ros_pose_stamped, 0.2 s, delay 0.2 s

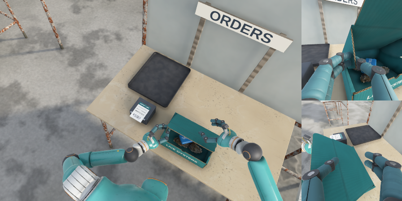R 526 -48 1079, 28 77 -57, 95 -30 7, 63, tips 0 -41 146, 12 39 146, -12 39 146. L 470 127 941, 95 -30 -10, -30 -95 0, 0, tips 0 9 145, 12 -8 146, -12 -7 147. Base. Camera 8 -4 2031, 44 24 -86, 55 -84 5
right_pose: {position: {x: 0.5256, y: -0.0477, z: 1.0795}, orientation: {x: -0.705, y: -0.538, z: -0.389, w: 0.248}}
right_gripper: {position: 0.0629}
right_thumb: {thumb_x: 0.0000, thumb_y: -0.0406, thumb_z: 0.1458}
right_index: {index_x: 0.0115, index_y: 0.0395, index_z: 0.1463}
right_middle: {middle_x: -0.0115, middle_y: 0.0392, middle_z: 0.1464}
left_pose: {position: {x: 0.4698, y: 0.1268, z: 0.9406}, orientation: {x: 0.734, y: -0.113, z: 0.662, w: 0.102}}
left_gripper: {position: 0.0000}
left_thumb: {thumb_x: 0.0000, thumb_y: 0.0093, thumb_z: 0.1455}
left_index: {index_x: 0.0115, index_y: -0.0082, index_z: 0.1460}
left_middle: {middle_x: -0.0115, middle_y: -0.0073, middle_z: 0.1466}
base: {forward: 0.0000, left: 0.0000, turn_left: 0.000}

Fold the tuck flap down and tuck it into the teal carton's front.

right_pose: {position: {x: 0.5049, y: 0.0318, z: 1.0913}, orientation: {x: -0.597, y: -0.658, z: -0.350, w: 0.296}}
right_gripper: {position: 0.0633}
right_thumb: {thumb_x: 0.0000, thumb_y: -0.0409, thumb_z: 0.1458}
right_middle: {middle_x: -0.0115, middle_y: 0.0393, middle_z: 0.1463}
left_pose: {position: {x: 0.4709, y: 0.1265, z: 0.9394}, orientation: {x: 0.735, y: -0.114, z: 0.661, w: 0.102}}
left_thumb: {thumb_x: 0.0000, thumb_y: 0.0004, thumb_z: 0.1415}
left_index: {index_x: 0.0115, index_y: -0.0021, index_z: 0.1440}
left_middle: {middle_x: -0.0115, middle_y: -0.0008, middle_z: 0.1447}
